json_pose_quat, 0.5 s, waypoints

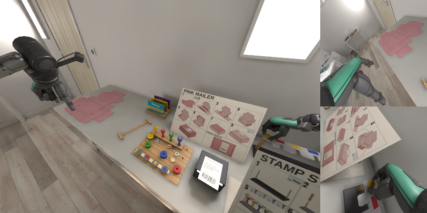R 561 -470 128, 0 0 -100, 91 40 0, 7, tips 15 33 124, 16 66 125, 6 44 66, -9 40 59, -21 40 53. L 426 452 328, 1 0 -100, -42 -91 -1, 96, tips 15 12 123, 24 -106 124, 6 -107 125, -10 -40 66, -21 -39 59. Base. Head 9 31. Camera 119 13 571, 80 13 -58, 15 -99 -1
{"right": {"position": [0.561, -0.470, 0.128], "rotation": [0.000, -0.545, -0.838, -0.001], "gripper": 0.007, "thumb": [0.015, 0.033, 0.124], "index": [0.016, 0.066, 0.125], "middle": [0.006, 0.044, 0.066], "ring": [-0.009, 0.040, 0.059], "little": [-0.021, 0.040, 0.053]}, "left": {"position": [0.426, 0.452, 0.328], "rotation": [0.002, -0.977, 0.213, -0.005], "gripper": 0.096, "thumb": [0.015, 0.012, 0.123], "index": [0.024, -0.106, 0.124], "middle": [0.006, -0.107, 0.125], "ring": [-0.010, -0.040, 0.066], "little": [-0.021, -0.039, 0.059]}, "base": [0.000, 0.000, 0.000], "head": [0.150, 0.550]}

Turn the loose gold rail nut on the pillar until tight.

{"right": {"position": [0.562, -0.468, 0.128], "rotation": [0.002, -0.818, -0.576, -0.007], "gripper": 0.000, "thumb": [0.017, 0.047, 0.119], "index": [0.017, 0.052, 0.121], "middle": [0.006, 0.045, 0.063], "ring": [-0.010, 0.042, 0.056], "little": [-0.021, 0.041, 0.051]}, "left": {"position": [0.427, 0.452, 0.327], "thumb": [0.016, 0.012, 0.123], "middle": [0.005, -0.106, 0.125]}, "head": [0.148, 0.550]}
